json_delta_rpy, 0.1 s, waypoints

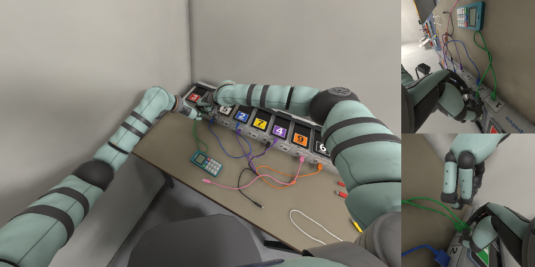R 625 -106 825, 16 -8 -98, 64 77 4, 2, tips 15 29 90, 15 50 92, 5 37 54. L 595 -63 863, 69 -34 -64, 59 78 21, 17, tips 14 -19 91, 14 -61 91, 5 -36 63. Base. Head -9 46. Camera 154 -13 1329, 57 -10 -82, -15 -99 2

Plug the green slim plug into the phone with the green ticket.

{"right": {"position": {"x": 4.0, "y": -2.8, "z": -1.6}, "rotation": {"roll": -0.5, "pitch": -0.2, "yaw": 0.1}, "grip": 0.00, "thumb": {"thumb_x": 0.1, "thumb_y": 3.3, "thumb_z": -1.2}, "index": {"index_x": 0.7, "index_y": -5.0, "index_z": -2.5}, "middle": {"middle_x": 0.0, "middle_y": 0.0, "middle_z": 0.1}}, "left": {"position": {"x": 3.7, "y": -3.5, "z": -2.7}, "rotation": {"roll": 1.3, "pitch": 1.9, "yaw": 0.5}, "grip": 0.21, "thumb": {"thumb_x": 0.0, "thumb_y": -0.1, "thumb_z": -0.8}, "index": {"index_x": 0.1, "index_y": 0.5, "index_z": -0.1}, "middle": {"middle_x": 0.0, "middle_y": 0.0, "middle_z": 0.1}}, "head": {"pan": 0.0, "tilt": -0.3}}
